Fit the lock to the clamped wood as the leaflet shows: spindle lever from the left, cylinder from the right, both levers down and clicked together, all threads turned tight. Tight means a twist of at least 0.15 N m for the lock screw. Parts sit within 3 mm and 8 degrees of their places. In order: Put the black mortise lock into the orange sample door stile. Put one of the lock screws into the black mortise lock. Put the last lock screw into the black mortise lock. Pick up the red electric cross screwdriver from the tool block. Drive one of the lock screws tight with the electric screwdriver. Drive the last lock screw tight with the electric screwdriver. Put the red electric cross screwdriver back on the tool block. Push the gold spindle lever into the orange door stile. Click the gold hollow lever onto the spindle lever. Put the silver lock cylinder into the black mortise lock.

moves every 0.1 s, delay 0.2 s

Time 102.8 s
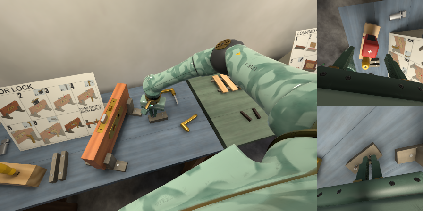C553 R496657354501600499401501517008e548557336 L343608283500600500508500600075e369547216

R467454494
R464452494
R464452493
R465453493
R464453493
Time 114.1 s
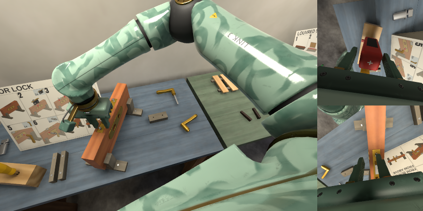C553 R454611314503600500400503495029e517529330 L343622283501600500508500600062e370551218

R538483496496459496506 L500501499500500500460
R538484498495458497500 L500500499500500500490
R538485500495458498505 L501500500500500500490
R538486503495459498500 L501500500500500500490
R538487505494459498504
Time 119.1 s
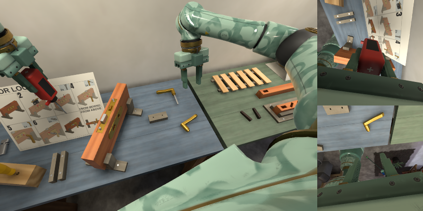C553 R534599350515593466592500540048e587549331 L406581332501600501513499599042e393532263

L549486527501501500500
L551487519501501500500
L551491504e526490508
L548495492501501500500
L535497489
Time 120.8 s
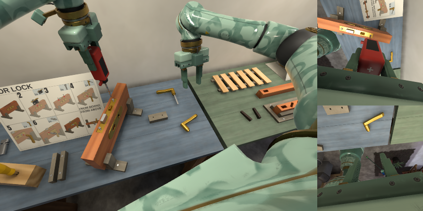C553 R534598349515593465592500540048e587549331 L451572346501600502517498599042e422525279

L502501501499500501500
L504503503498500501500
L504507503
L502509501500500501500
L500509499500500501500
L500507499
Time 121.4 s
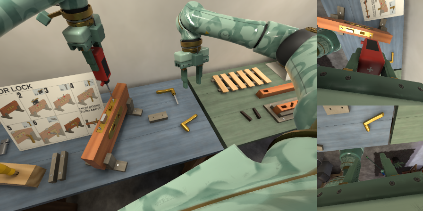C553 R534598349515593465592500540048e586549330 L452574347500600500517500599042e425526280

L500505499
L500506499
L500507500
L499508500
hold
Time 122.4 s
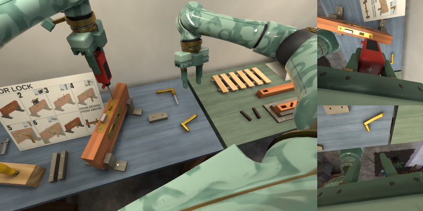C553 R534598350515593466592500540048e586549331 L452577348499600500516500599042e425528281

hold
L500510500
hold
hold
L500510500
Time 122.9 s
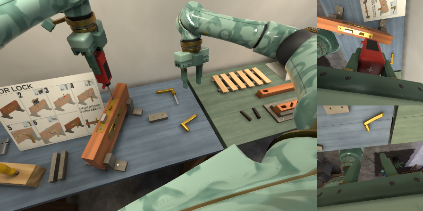C553 R534598350515593466592500540048e586549331 L452577348500600500515500599042e425528281

hold
L501510499
L501510499
L500510500
L500510500
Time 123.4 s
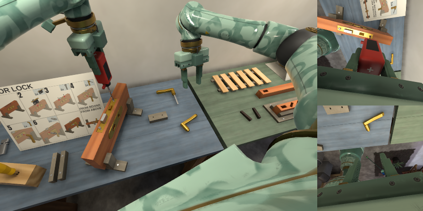C553 R534598350515593466592500540048e586549331 L452577348500600500515500599042e425528281

hold
L501510500
hold
hold
hold
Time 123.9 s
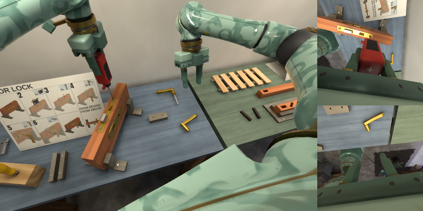C553 R534598350515593466592500540048e586549331 L452578348500600500515500599042e425529281

hold
hold
hold
hold
hold
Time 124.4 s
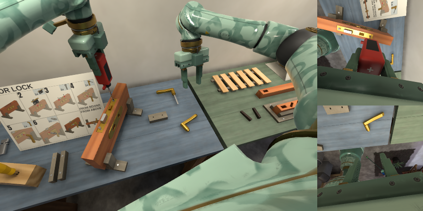C553 R534598350515593466592500540048e586549331 L452578348500600500515500599042e425529281

hold
hold
hold
hold
L500503499499501500500
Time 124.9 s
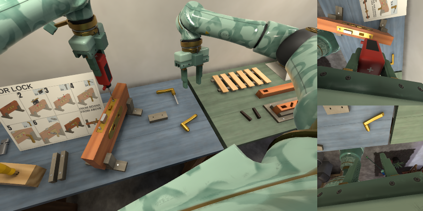C553 R534598350515593466592500540048e586549331 L452579348499600500516500599042e425529281

L500499499499499500500
L500492499
L500484498500499500500
L499477493
L498476486
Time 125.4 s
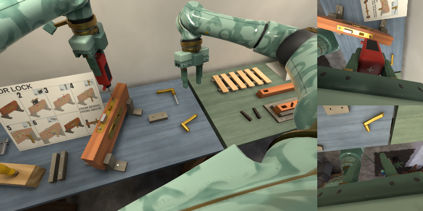C553 R534598349515593465592500540048e587548330 L452578347500600499514501599042e426528280

L494478471
L491480455500501499500
L489481445e451480471
L489484444499501500500e460480471
L492499453498502500500e468491475
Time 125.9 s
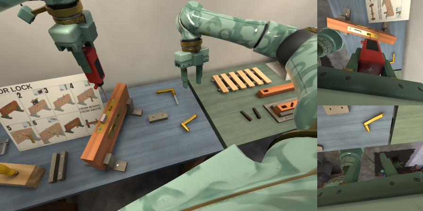C553 R534598349515593465592500540048e586549330 L450568339499600501513499599042e412521274

L495516465e476505483
L497521479499501500500
L497518489
L499510495
hold
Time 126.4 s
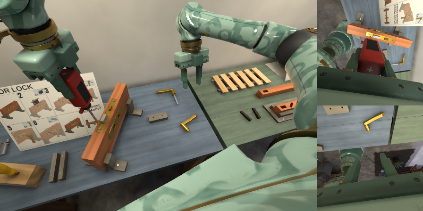C553 R534599350515593465592500540048e587549331 L446570315500600500516500599042e396519263

hold
L502503499499501500500
L503507500
L502508500
L501508499
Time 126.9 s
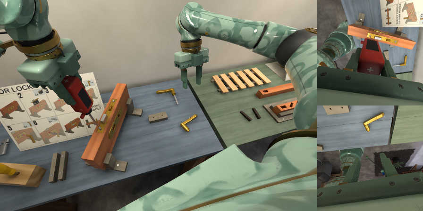C553 R534599350515593466592500540048e586549331 L446573313500600499517501599042e395521263

L500507499
L500506499
L501506499
hold
L500507500
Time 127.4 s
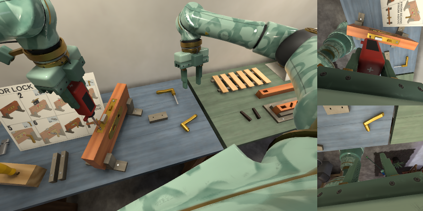C553 R534599350515593466592500540048e586549331 L446577314499600499517501599042e395524264

hold
L500507499
hold
L500508499
hold
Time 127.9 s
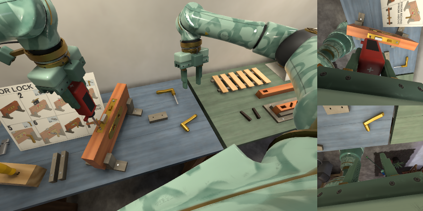C553 R533599350515593466592500540048e586549331 L446577314499600499516501599042e395524264

L500509499
hold
L500509500
L500509500
L500510500
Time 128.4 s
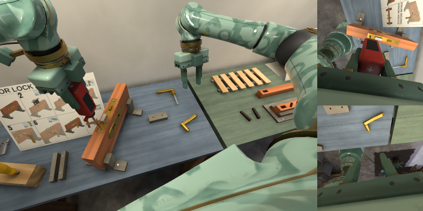C553 R533599350515593466592500540048e586549331 L446578314499600500516500599042e395524264

hold
hold
L500510500
hold
L501510499
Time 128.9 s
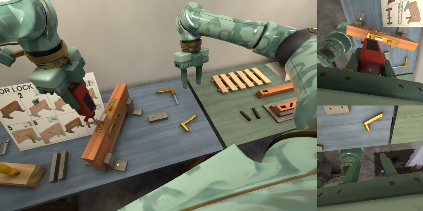C553 R533599350515593466592500540048e586549331 L446578314499600500515500599042e395524264

hold
L500510500
hold
hold
hold
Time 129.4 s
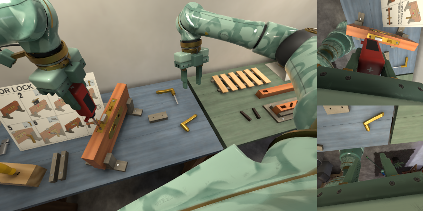C553 R533599350515593466592500540048e586549331 L446578314499600500516500599042e394525264

hold
hold
hold
hold
hold
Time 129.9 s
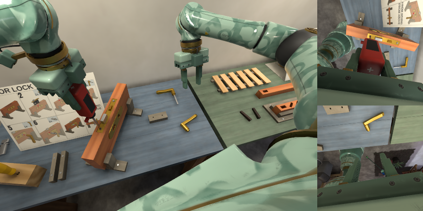C553 R533599350515593466592500540048e586549331 L446579314500600500515500599042e394525264

hold
L500506499
hold
hold
hold
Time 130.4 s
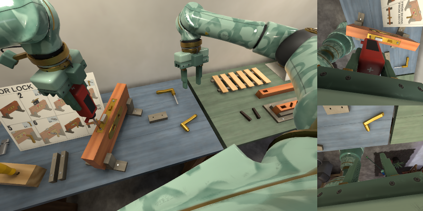C553 R533599350515593466592500540048e586549331 L446579314499600500517501599042e395525264

hold
L500502500499500500500
L500498499499499500500
L500490499499498500500
L499482499
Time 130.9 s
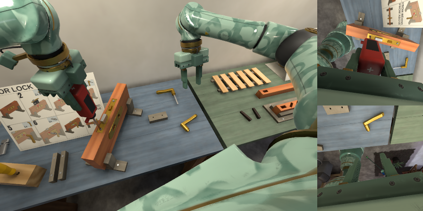C553 R534599350515593466592500540048e586549331 L446579314499600499515501599042e395525264

L490479499500499500500
L478482499
L459490499
L444496498500499500500
L437499498
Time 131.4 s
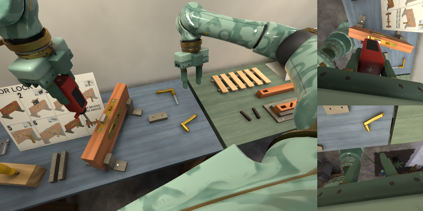C553 R533599350515593466592500540048e586549331 L442572314500600499513501599042e392521261

L437500497
L438503495500499501500
L439505493
L439510489
L441514485501499500500
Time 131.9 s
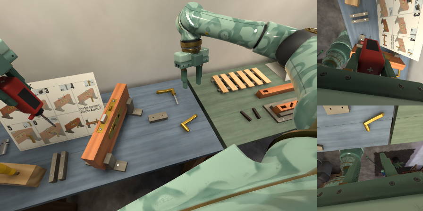C553 R534599350515593465592500540048e587549331 L409572312500600499511501599042e380525247

L444519480
L447522477
L450526475500499501500
L453528473
L454530471
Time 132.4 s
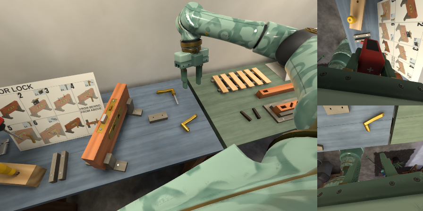C553 R534599350515593466592500540048e587549331 L378581304500600500510500599042e372534232

L455531470500499500500
L456530471
L460527474
L470520480
L481512487500499501500
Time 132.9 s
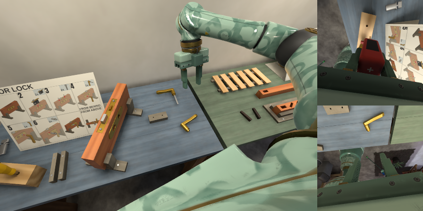C553 R534599350515593466592500540048e587549331 L350600287501600500509500600042e369543219

L492505494
hold
hold
hold
hold
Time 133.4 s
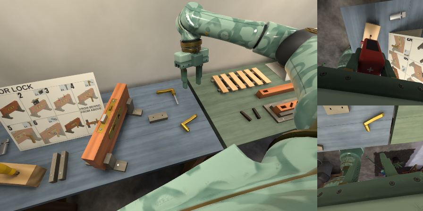C553 R534599350515593466592500540048e587549331 L343605283500600500508500600042e369546215

hold
hold
L501498501
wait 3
L501499500
L501501500501500500500
L501504500
L501508499
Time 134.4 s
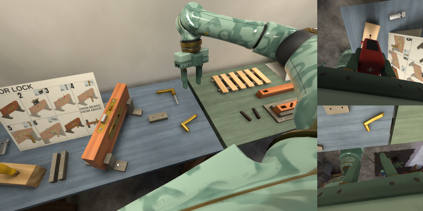C553 R534599350515593466592500540048e587549331 L343605283500600500508500600042e369546216

L500512499
L500515500
L501521500
L501525500
L501526499
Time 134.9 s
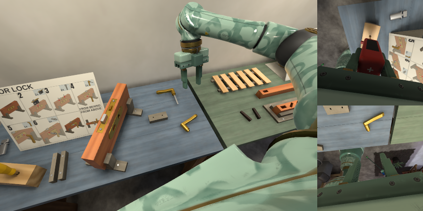C553 R534599350515593466592500540048e587549331 L343610283500600501508499600042e369548216

L501523499
L501516499
L501510500
hold
L501500499
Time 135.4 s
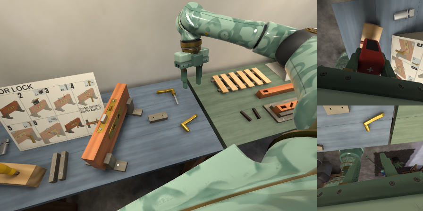C553 R534599350515593466592500540048e587549331 L344624283500600501508499600042e370554217

hold
hold
hold
L500499500500500500520
hold
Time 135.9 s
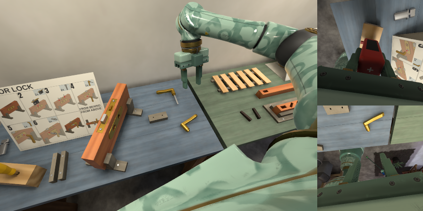C553 R534599350515593465592500540048e587549331 L344625283500600501508499600042e371554217

hold
hold
L500499499
L501491499
L501481499
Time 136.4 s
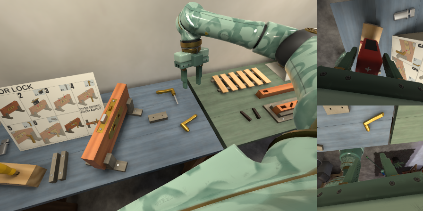C553 R534599350515593466592500540048e586549331 L343625283500600501508499600062e370554218

L501472499
L501465500500500500497
L507462504503500499500
L517464511506499497493
L531473520511498496500e498491490
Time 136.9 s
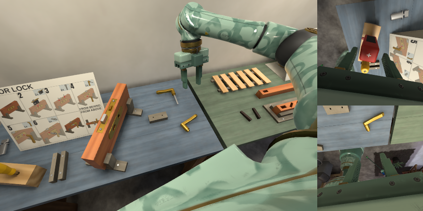C553 R534599350515593465592500540048e586549331 L344612283499600502508498600059e369550215

L544485528515498495500e498495492
L550503531516498494500
L552517533516498494500
L552524533516498494500
L552525533516498494500
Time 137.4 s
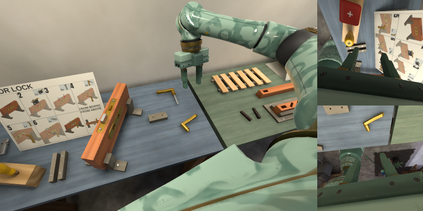C553 R534598350515593466592500540048e586549331 L364604296507597525503475597054e368547211

L552524533516498494500
L552523533516498494500
L552523532516498494500
L552524532517498495500
L552524531517498495500
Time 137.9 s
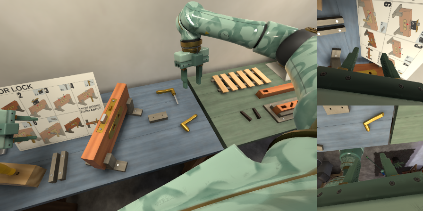C553 R534598350515593466592500540048e587549331 L392617314515585551495449586054e371558215

L553523531516498494500
L550522530516498495500
L547521528515498495500
L536516520511499496500
L523510512507499498500
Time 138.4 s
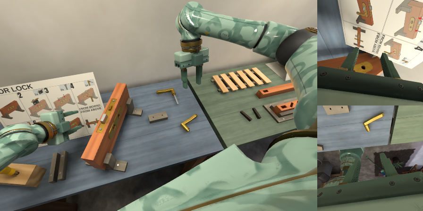C553 R534598349515593466592500540048e587549331 L417628329519567572487429570054e381577224

L511505506504499499500
hold
hold
hold
hold
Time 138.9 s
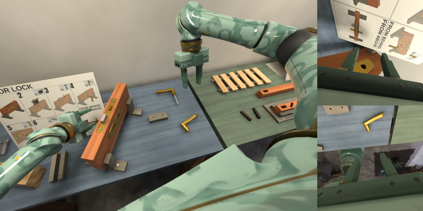C553 R534598349515593466592500540048e587549331 L428633336521557579483422561054e390588226

hold
hold
L499500499
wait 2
L500500500
hold
L501501502500500500488
L503503506
L504505510500501500474
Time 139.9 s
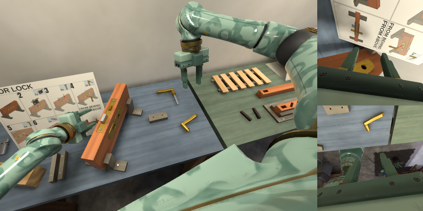C553 R534598349515593465592500540048e587549331 L427633336521557579483422561054e390588226

L504506512
L504506513500500500485
L504507513500500500500
L504507513500500500489
L504507513
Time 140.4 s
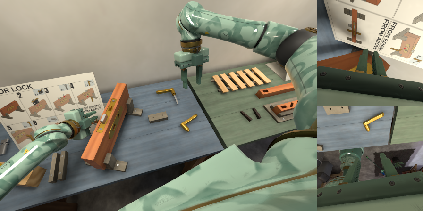C553 R534598349515593466592500540048e587549331 L429636341522557579483422561011e393588232

L503506513500500501500
L503505513
L501504514501498500500
L498502515501496500500
L497501515500495500500
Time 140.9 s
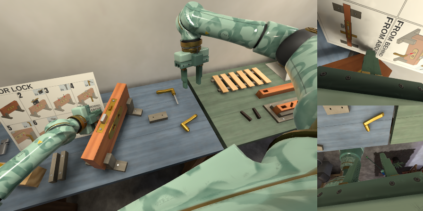C553 R534598349515593466592500540048e587549331 L431640349522557579484422561000e398588239

L496501515499495500500
L496501516499495500500
L496501516500495500500
L496501514500495500500
L496501513500496500500
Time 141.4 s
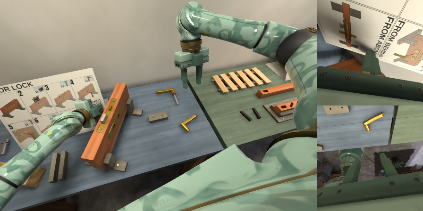C553 R534598350515593466592500540048e586549331 L430640357515557581479422559000e404589246

L497501510500497500500
hold
hold
L500501501499500500500
hold
